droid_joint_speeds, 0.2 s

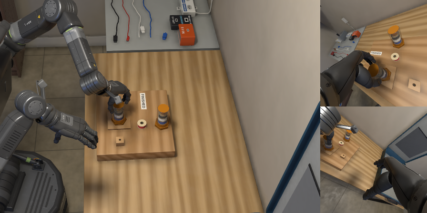R joints 136 58 -81 109 -85 93 -137, 461 -243 307, 0 0 -100, 99 17 0, 96, tips 15 -12 123, 21 106 124, 4 106 125, -13 107 122, -28 104 102. L joints 143 1 -128 86 106 -84 123, 549 54 143, 1 0 -100, -57 -82 0, 56, tips 15 -11 124, 24 -82 125, 6 -83 126, -10 -40 66, -21 -39 59. Torso joints 167. Camera 747 -1055 1467, -2 65 -76, 99 10 5

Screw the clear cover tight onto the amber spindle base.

[-0.01, 0.01, 0.00, 0.01, 0.00, -0.01, 0.00, 0.00, 0.000, 0.000, 0.000, 0.000, 0.000, 0.000, 0.000, 0.000, 0.000, 0.000, 0.000, 0.000, 0.000, 0.000, 0.000, -0.70, -0.21, 0.46, -1.11, 0.22, -1.38, 1.27, 0.41, 0.000, 0.000, 0.000, 0.000, 0.000, 0.000, 0.000, 0.000, 0.000, 0.000, 0.000, 0.000, 0.000, 0.000, 0.000, 0.004]
